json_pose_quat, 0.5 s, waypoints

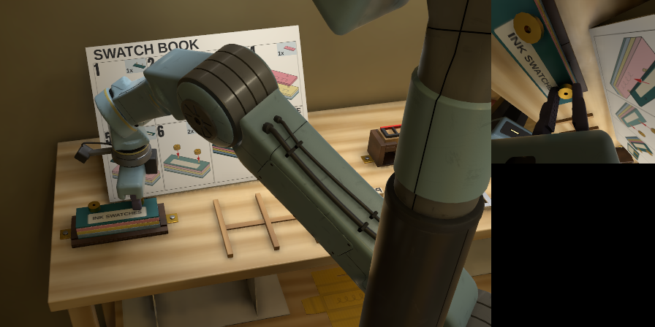R 569 356 53, 1 0 -100, 99 -15 1, 20. Base. Camera -272 338 763, 77 -17 -62, -22 -98 0
{"arm": {"position": [0.569, 0.356, 0.053], "rotation": [0.001, 0.759, 0.651, 0.004], "gripper": 0.020}, "base": [0.000, 0.000, 0.000]}

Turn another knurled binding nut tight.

{"arm": {"rotation": [0.001, 0.755, 0.656, 0.004], "gripper": 0.031}}
